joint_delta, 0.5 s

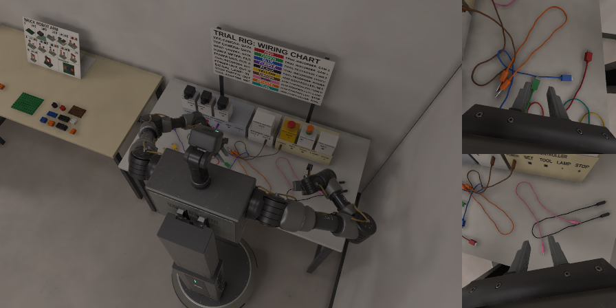R joints 30 65 -47 131 -71 -36 111, 389 -341 209, 34 16 -93, 42 -91 0, 36. L joints 51 28 -80 83 -57 -8 32, 461 97 86, -8 -49 -87, -99 16 0, 33. Torso joints 926. Base. Camera -403 -300 1874, 44 18 -88, 36 -93 -1

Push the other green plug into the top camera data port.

R500500500499500500499500 L502458477415508538423500 B500500500
